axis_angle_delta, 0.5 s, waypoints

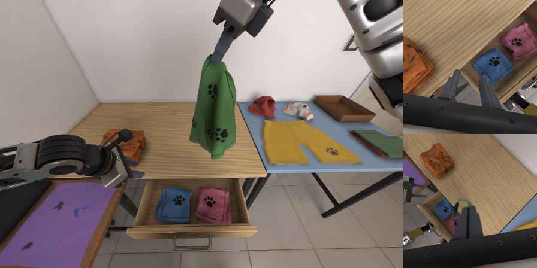R 467 -37 1255, 39 36 -85, 85 -49 18, 2. L 373 209 949, 42 -22 -88, -78 -59 -23, 36. Base. Head 0 42. Camera 124 0 1328, 74 0 -67, 0 -100 0

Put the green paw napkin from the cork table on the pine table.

right position: 0.4 0.2 0.1; rotation: 0.00 -0.05 -1.00 9.1; gripper: 0.0
left position: 1.2 -2.4 1.3; rotation: -0.82 -0.55 0.12 8.9
base: 0.0 0.0 0.0
head: -0.1 0.0
